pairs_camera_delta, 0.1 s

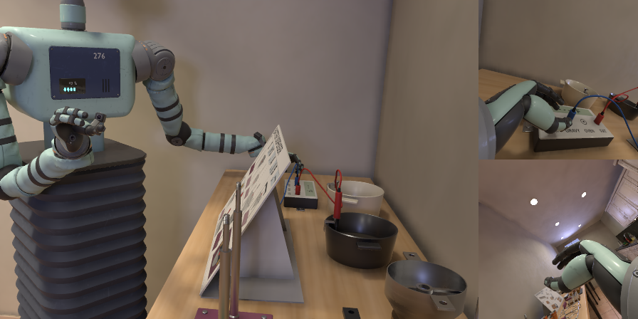R -252 -61 748, 81 3 -58, -53 -38 -76, 26, tips 13 20 104, 18 59 106, 4 59 105. L 170 33 1456, 6 56 -83, -100 7 -2, 26, tips 13 -20 104, 18 -59 105, 4 -59 105. Base. Camera 438, 4 -97 -23

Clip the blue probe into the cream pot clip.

R: position x=+0 y=+0 z=+0 grip=+1 thumb thumb_x=+0 thumb_y=+0 thumb_z=+0 index index_x=+0 index_y=+0 index_z=+0 middle middle_x=+0 middle_y=+0 middle_z=+0 | L: position x=-10 y=-8 z=+8 rotation rx=+9.0 ry=-0.7 rz=-1.5 grip=-1 thumb thumb_x=+0 thumb_y=+0 thumb_z=+0 index index_x=+0 index_y=+0 index_z=+0 middle middle_x=+0 middle_y=+0 middle_z=+0 | base forward=+0 left=+0 turn_left=+0.0
